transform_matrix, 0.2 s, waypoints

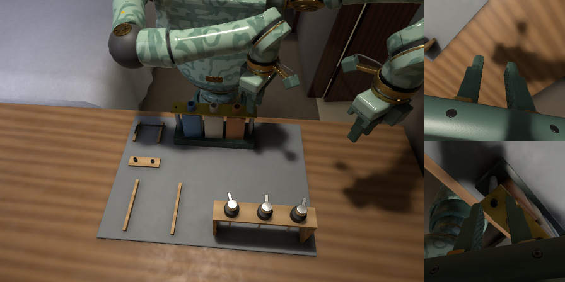R 352 141 165, 1 -1 -100, 90 -43 1, 28. L 457 366 228, 0 0 -100, -62 78 0, 27. Base. Camera 853 119 695, -57 -11 -82, -17 99 -1
right matrix: 0.427 0.904 0.013 0.352 0.904 -0.427 -0.006 0.141 0.000 0.015 -1.000 0.165; gripper: 0.028
left matrix: -0.781 -0.624 -0.005 0.457 -0.624 0.781 0.002 0.366 0.002 0.005 -1.000 0.228; gripper: 0.027
base: 0.000 0.000 0.000

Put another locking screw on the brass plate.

right matrix: 0.408 0.913 0.013 0.364 0.913 -0.408 -0.006 0.115 0.000 0.015 -1.000 0.196
left matrix: -0.781 -0.624 -0.004 0.456 -0.624 0.781 0.003 0.366 0.002 0.005 -1.000 0.228
